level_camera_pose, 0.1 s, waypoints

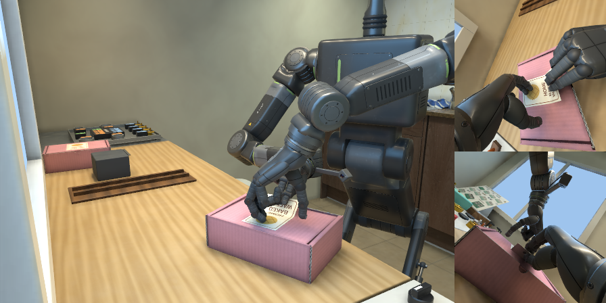R 108 289 719, -48 54 -69, -18 -83 -53, 0, tips 16 40 124, 24 52 126, 8 49 125, -10 43 56, -22 42 51. L 97 289 650, 16 99 -5, 94 -17 -29, 62, tips 14 -7 125, 24 -86 125, 6 -84 125, -10 -40 66, -22 -39 59. Base. Camera 1223, -1 24 97, 100 3 0
R527572430452554431482417447000t500500500i500500500m500500500r500500500l500500500 L524572412516599495594483471062t500500500i500500500m500500500r500500500l500500500 B500500500

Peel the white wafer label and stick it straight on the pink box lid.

Rt499521491i497491496m497491495l501499501 L526571414516599496594483472064i500499500m500496501r500500499
